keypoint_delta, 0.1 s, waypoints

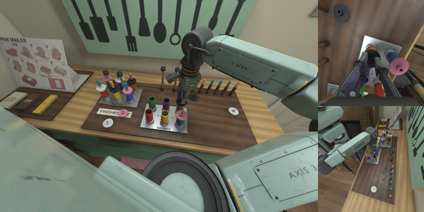R 111 374 338, 0 100 1, 16 1 -99, 15. Base. Head 26 52. Camera 515, 0 79 62, 100 0 0

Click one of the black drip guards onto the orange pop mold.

R502517501500500484495500513 B500500500 E499500
